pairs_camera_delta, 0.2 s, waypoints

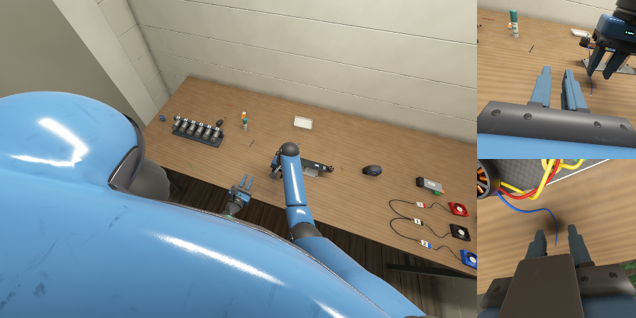R 205 76 858, 0 49 87, 88 42 -24, 36. L 48 96 793, 43 -69 58, 90 38 -21, 20. Base. Camera 1654, 0 -49 -87

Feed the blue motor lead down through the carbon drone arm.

R: position x=-1 y=+0 z=+0 rotation rx=+0.0 ry=-0.2 rz=-0.1 | L: position x=+0 y=+0 z=-1 | base forward=+0 left=+0 turn_left=+0.0
